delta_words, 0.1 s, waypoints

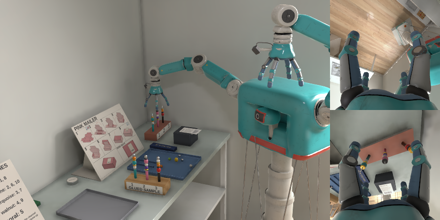R -81 697 2237, 1 100 0, 100 -1 4, 126, tips 0 -72 123, 73 0 123, 0 72 123, -73 0 123. L 377 314 1231, -1 100 0, -75 -1 67, 126, tips 0 73 123, 73 0 123, 0 -73 123, -73 0 123. Base. Camera 1713, -1 31 95, 100 4 0

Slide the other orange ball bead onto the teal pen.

R right 1 near 7 ccw 1 close 6t500510500i491500500m500492500r509500500 L right 0 tipaway 0 B500500499
